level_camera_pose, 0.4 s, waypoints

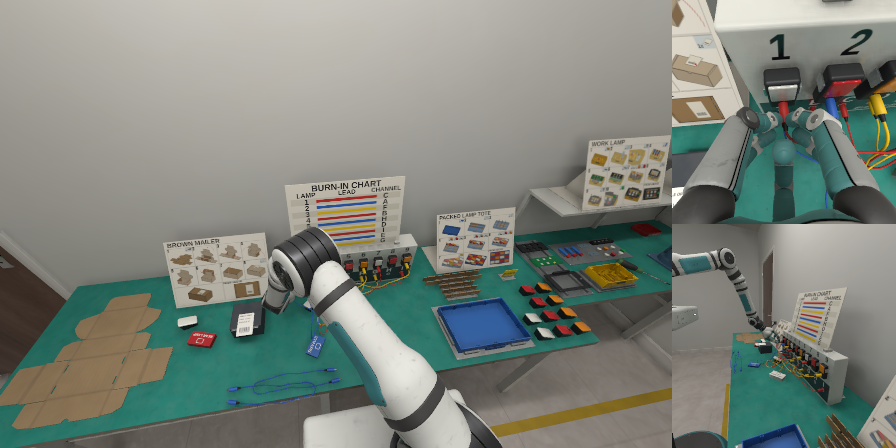R -197 862 630, -4 68 73, 63 59 -51, 21, tips 0 -17 147, 16 -5 147, 12 13 143, 12 -17 93, -17 -6 144. Base. Camera 1009, 0 64 76, 100 0 0
R451715408496568573563559449021t500500500i500500500m500500500r500500500l500500500 B500500500

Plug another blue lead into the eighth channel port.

R451715390479567571571560464019i501500500m497498503r501499500l502501502
